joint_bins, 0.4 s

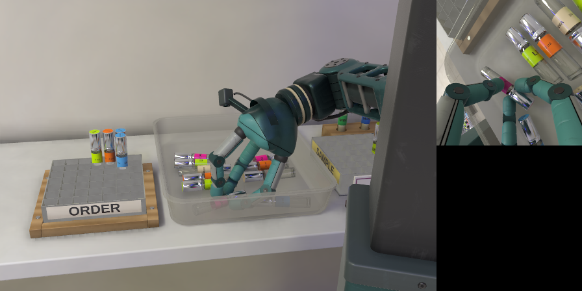R joints -29 -2 80 72 -95 75, 205 281 23, -33 45 -83, 51 -65 -56, 18, tips 0 -17 152, 15 9 151, -15 9 151. Torso joints 812. Base. Camera -459 135 427, 88 21 -43, 24 -97 1

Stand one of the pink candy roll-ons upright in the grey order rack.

128 122 157 130 121 151 0 128 128 128 126 128 127 130 128 127 128 128 128 128
